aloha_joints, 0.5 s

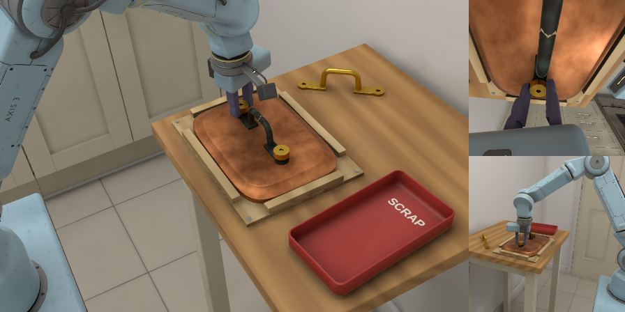R joints 20 29 35 104 -37 63 -106, 543 42 49, 0 0 -100, -93 -38 0, 25. Torso joints 374. Camera 198 -744 709, 29 69 -67, 89 -45 -8
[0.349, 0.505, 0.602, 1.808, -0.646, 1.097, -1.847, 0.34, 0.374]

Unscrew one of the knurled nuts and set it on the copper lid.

[0.516, 0.597, 0.850, 1.779, -0.849, 1.181, -2.760, 0.21, 0.374]
